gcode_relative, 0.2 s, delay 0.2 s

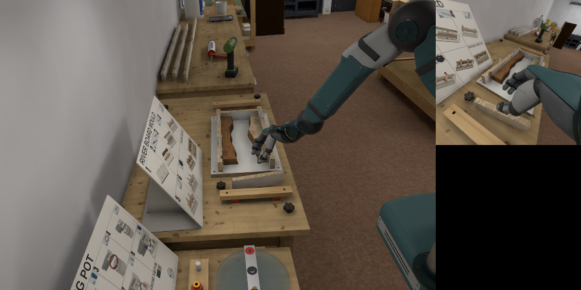R 484 432 87, -8 49 -87, 99 15 -1, 31, tips 15 24 124, 24 70 126, 6 70 125. Base. Camera -433 537 732, 84 2 -54, -1 -100 -7

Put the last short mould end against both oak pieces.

G91 G1 X0.4 Y-0.4 Z-20.9 A0.0 B0.0 C0.0 S31.4
